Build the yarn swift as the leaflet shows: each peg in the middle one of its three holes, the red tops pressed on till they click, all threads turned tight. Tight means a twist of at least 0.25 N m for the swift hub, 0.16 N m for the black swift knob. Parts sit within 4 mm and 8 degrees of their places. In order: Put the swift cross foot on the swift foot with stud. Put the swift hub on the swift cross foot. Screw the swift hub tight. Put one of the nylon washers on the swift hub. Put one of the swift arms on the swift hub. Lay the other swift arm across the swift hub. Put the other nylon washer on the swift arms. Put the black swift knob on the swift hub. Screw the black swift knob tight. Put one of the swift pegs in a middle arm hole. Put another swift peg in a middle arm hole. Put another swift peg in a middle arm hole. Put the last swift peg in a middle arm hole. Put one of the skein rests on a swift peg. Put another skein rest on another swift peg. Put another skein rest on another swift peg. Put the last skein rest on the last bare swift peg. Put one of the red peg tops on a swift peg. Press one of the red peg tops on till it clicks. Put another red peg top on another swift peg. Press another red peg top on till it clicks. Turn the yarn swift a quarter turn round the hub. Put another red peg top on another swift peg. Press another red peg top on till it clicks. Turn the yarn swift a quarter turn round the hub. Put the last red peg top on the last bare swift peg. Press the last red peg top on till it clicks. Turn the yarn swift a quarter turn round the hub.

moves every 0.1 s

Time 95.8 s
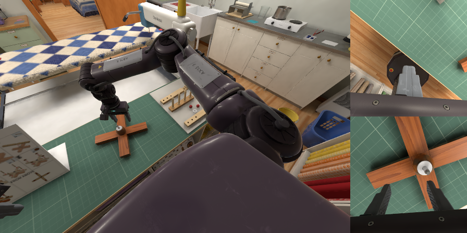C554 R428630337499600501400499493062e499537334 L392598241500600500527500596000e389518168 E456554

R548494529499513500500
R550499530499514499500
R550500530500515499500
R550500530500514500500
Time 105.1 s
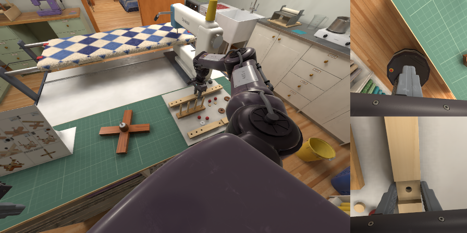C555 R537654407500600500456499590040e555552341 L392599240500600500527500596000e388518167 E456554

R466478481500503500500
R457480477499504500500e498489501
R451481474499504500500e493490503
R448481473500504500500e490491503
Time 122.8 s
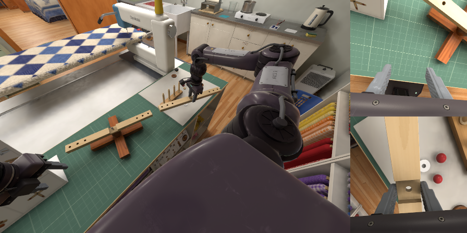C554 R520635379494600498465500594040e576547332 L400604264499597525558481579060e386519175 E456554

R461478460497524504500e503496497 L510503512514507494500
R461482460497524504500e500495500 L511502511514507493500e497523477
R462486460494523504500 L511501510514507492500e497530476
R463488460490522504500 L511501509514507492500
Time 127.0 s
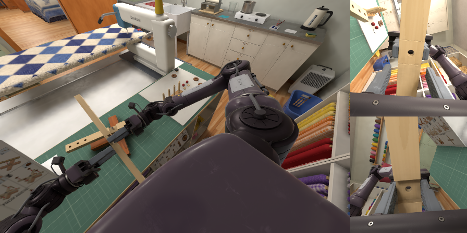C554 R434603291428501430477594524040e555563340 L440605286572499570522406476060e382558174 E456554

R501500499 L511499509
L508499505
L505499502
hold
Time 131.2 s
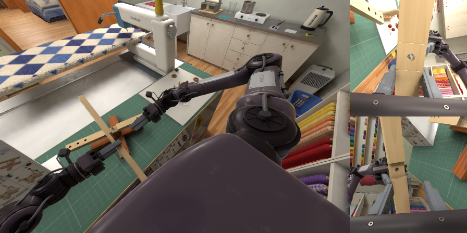C554 R452609311425526439500592540052e573553334 L442609293565521573536407495040e380554178 E456554

R526517532514507480500 L496508510486495512500
R526517532514507480500 L494509511485495512500
R525517532514507480500e504497498 L494509510485495512500e497481523
R525517532514508480500e503495498 L494508509485495512500e499479526
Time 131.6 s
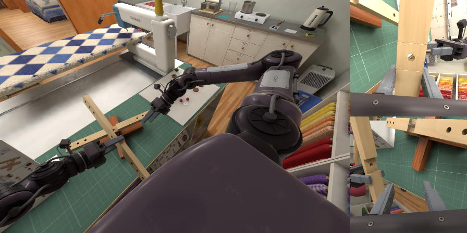C554 R463617326432559456531577556050e579550330 L439613298553548570551416519040e379548184 E456554

R527517531513510480500e501494499 L494508509485495513500e501479530
R525514531513511481497e499496501 L494508509485496513500
R525514530512511481497 L494507509486497513500
R526514530511511480497 L494506508486498513500
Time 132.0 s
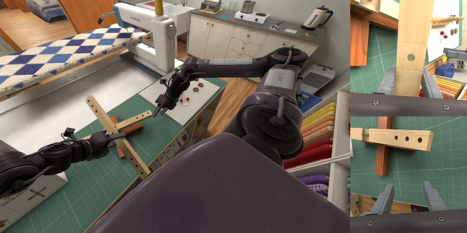C554 R474624340448583479559552561050e579548330 L437617303538572559563434540040e379538199 E456554

R526513530511511480497 L494507507485499513500
R526512531511511480500 L494507508485499513500
R526513530510511479500 L494506507485499513500
R527513530509511480500 L493505507486499514500
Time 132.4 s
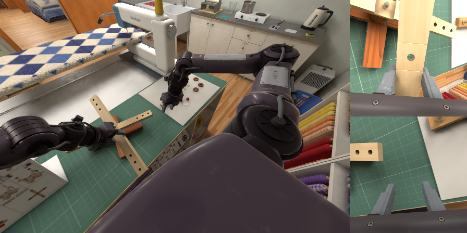C554 R486630354474597500581521555047e574547333 L434621307521589540573458554040e386530218 E456554

R528513531506510483500e479496512 L493505507486500514500e528482545
R530514533503510486500e483496509 L494506507486500513500
R532515536500511491500 L493507511486501513500
R534516537497511495500 L492508514487503511500
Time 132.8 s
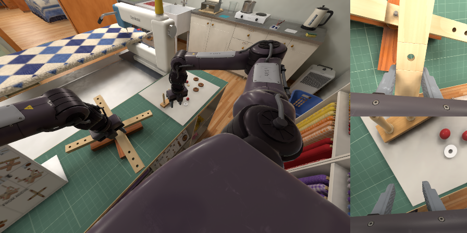C555 R501637372496600506592501540047e568547336 L430624312501599516579490560040e403524241 E456554

R534516538496511497500 L491509520489505507500
R531515536496510498500 L491511524491506503500
R526513530497508498500 L492510523493506500500
R521509524498507499500 L493508520496505499500
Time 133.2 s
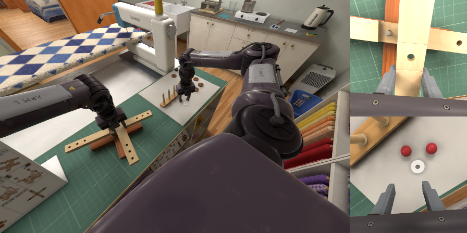C555 R513643385500600501596500528047e564548337 L427629320498600502584500554040e413528250 E456554

R514505515 L495504514499503499500
R508502507500502500500 L498501506500502499500
R503500501 L499499501
hold
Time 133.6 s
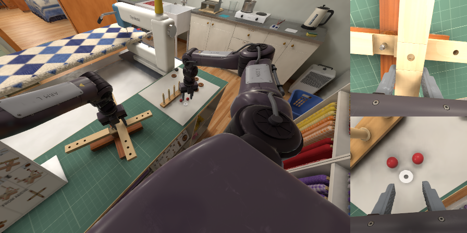C555 R517645390500600500597500524047e563549338 L426630325500600500586500551040e417531254 E456554

hold
hold
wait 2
R500498498 L500499497500500500500
R500497497 L499499497
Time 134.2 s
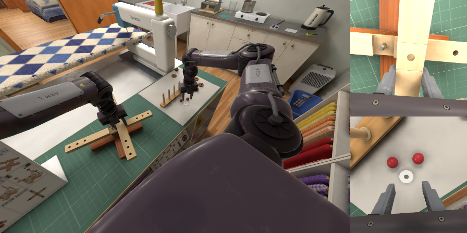C555 R517645390500600500597500524047e563549338 L426631325500600500586500551040e417531254 E456554

hold
hold
hold
L496499495
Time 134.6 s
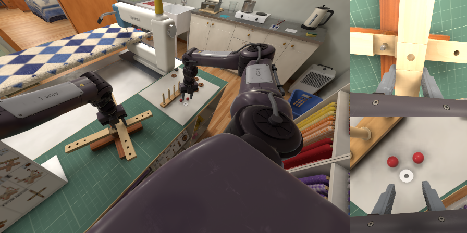C555 R517645390500600500597500524047e563549338 L425631325500600500586500551040e417531254 E456554

L490501492
L484502489
L480504486
L481504487500499500500
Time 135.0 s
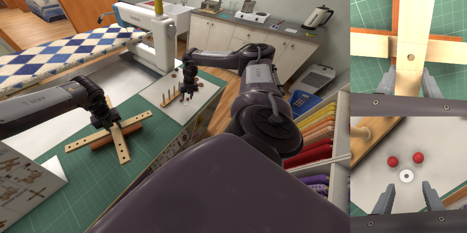C555 R517645390500600500597500524047e563549338 L418633321500600500586500551040e412531251 E456554

L486505490
L492506494
L497506496
L499504497
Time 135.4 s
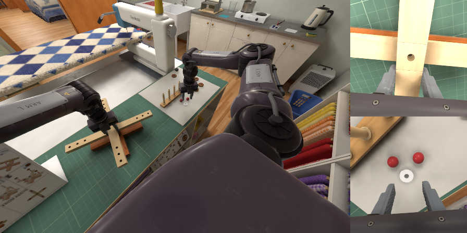C555 R517645390500600500597500524047e563549338 L415636319500600500586500552040e410533250 E456554

L499502498
L499501498
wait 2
R500499499
hold
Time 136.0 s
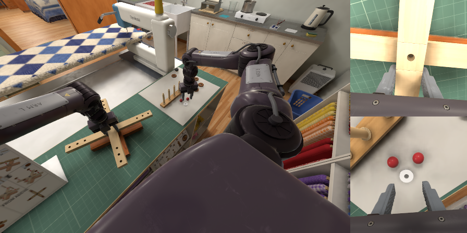C555 R517645390500600500597500524047e563549338 L414637319500600500586500552040e410533250 E456554

hold
L500500498
L500503498
L500506498
L500507498
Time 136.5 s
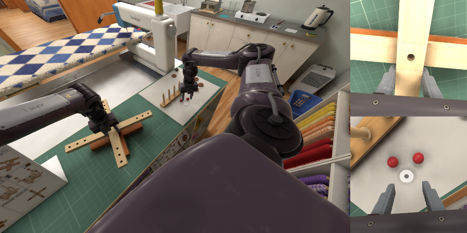C555 R517645390500600500597500524047e563549338 L414638319500600500586500552040e410534250 E456554

L500508498
L500508498
L500511498
L500510499
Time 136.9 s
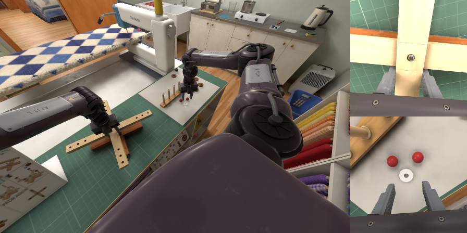C554 R517645391500600500597500524047e562549339 L414642319500600501586500552040e410537251 E456554

L500505499
hold
hold
hold
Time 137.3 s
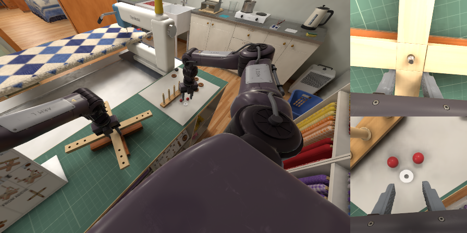C555 R517645390500600500597500524047e563549338 L415643319500600500586500552040e410538251 E456554

hold
L500498498500500500523
hold
hold
hold
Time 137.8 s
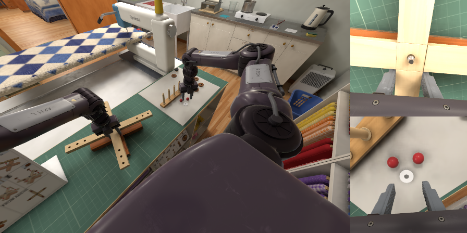C555 R517645390500600500597500524047e563549338 L415643319501600499586500552040e410538251 E456554

hold
hold
hold
hold
hold
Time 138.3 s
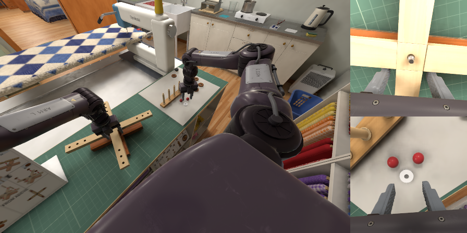C555 R517645390500600500597500524047e563549338 L415643319500600500586500552063e410537251 E456554

L500494498
L500488497
L498480493501497500500
L497475486501493500500
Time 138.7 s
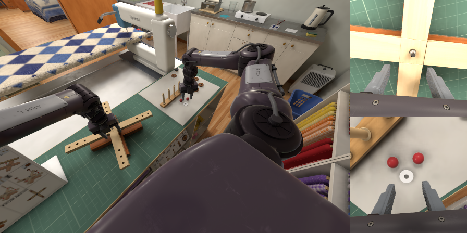C555 R517645390500600500597500524047e563549338 L414637317500600501584499554063e408534249 E456554

L493472473500488500500
L490472462499483500500
L487474453500478500500
L485476447500474500500
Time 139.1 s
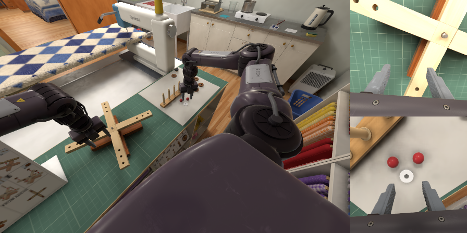C555 R517645390500600500597500524047e563549338 L409624297500600501561499579063e393525229 E456554

L485476444499473500500
L486475444499475500500
L486475445499478500500e483489449
L485476445499483500500e487491447
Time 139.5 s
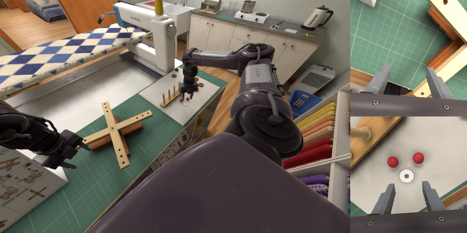C555 R517645391500600500597500524047e563549338 L403614277499600501535500594063e386521211 E456554

L485476445499489500500e493489446
L485477445499494499500e500485445
L486477445e503490444
L486477447e506495446
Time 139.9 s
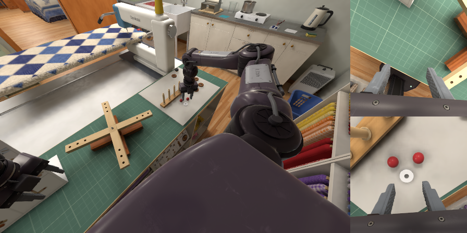C554 R517645391500600500597500524047e563549339 L397604254500600501527499596063e385517185 E456554

L488481454499500500500e508498454
L491485464e508500465
L494490476
L496494486
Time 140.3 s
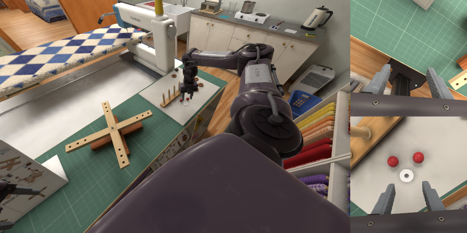C554 R517645391500600500597500524047e563549339 L394598241500600500527500596063e388517169 E456554

L498497493
hold
hold
hold
R500500498500500500505
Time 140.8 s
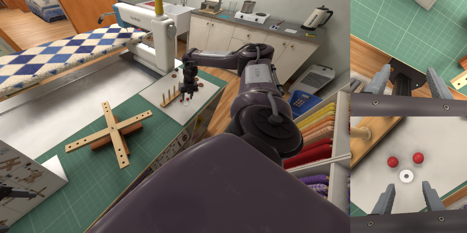C554 R517645391500600500597500524047e563549339 L393598240500600500527500596063e389518167 E456554

R499503498500500500507
R498507498 L500500499
R497510498
R498516499e489502505
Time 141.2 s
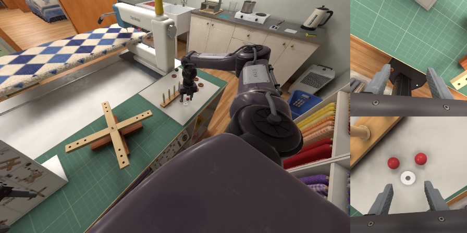C554 R516649391500600499597500524054e561550339 L393598240500600500527500596063e389518167 E456554

R499520499
R499520499
R500518498
R500511499
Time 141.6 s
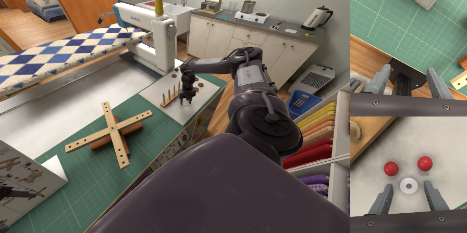C554 R516658391500600499597500524054e558552340 L393598240500600500527500596063e389518167 E456554

R501505499
hold
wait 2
R500499499500500500460
R500499499500500500460
